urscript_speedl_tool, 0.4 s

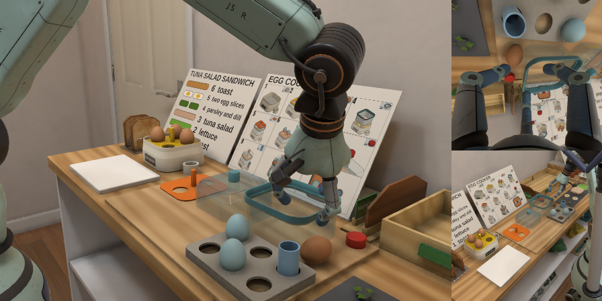R 139 271 598, 4 92 38, -29 -35 89, 62, tips 0 -39 146, 34 20 146, -34 19 147. Base. Camera 395, 0 30 96, 100 0 0

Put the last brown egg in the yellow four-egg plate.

speedl(in_tool([0.003, -0.067, 0.074, -0.08, -0.04, -0.33]), a=5)
rq_move(143)
set_thumb([0.000, 0.000, 0.000])
set_index([0.000, 0.000, 0.000])
set_middle([0.000, 0.000, 0.000])
set_base([0.000, 0.000, 0.000])
